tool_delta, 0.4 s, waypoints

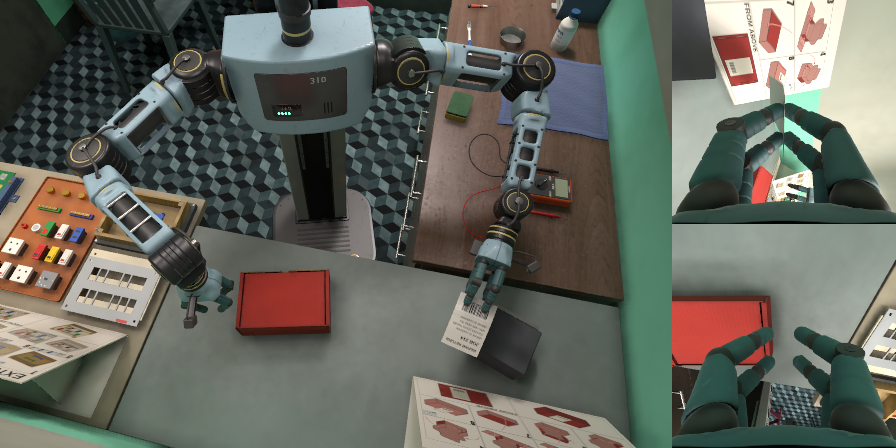R -292 870 286, 0 100 0, -100 0 -3, 21, tips 19 -18 131, 19 18 131, -19 18 131, -19 -18 131. L 263 840 265, -41 27 -87, -13 -96 -24, 0, tips 18 5 131, 19 -6 130, -19 -6 130, -19 5 131. Base. Camera 1834, -3 88 47, 100 3 0

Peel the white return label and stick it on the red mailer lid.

R500500500500500502499t500500500i500500500m500501500r500500500 L394506526489512496501t500490495i500514493m500514493r500485492 B501500500
